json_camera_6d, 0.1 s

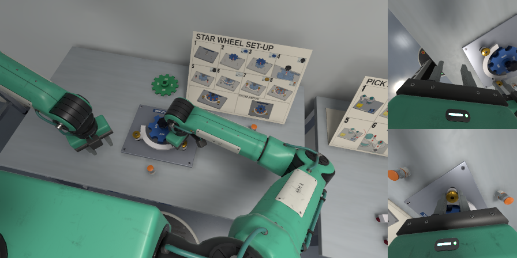R -41 54 848, 0 48 88, -57 72 -39, 28. L -297 57 738, -1 47 88, 82 -50 27, 45. Base. Camera 825, 1 -47 -88
{"right": {"position": [-0.041, 0.054, 0.848], "rotation": [0.824, 0.498, -0.271, -0.567, 0.723, -0.395], "gripper": 0.028}, "left": {"position": [-0.297, 0.057, 0.738], "rotation": [-0.568, -0.730, 0.381, 0.823, -0.498, 0.273], "gripper": 0.045}, "base": [0.000, 0.000, 0.000]}

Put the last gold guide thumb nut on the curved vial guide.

{"right": {"position": [-0.041, 0.054, 0.849], "rotation": [0.438, 0.792, -0.425, -0.899, 0.389, -0.200], "gripper": 0.000}, "left": {"position": [-0.297, 0.057, 0.738], "rotation": [-0.568, -0.730, 0.381, 0.823, -0.498, 0.273], "gripper": 0.045}, "base": [0.000, 0.000, 0.000]}
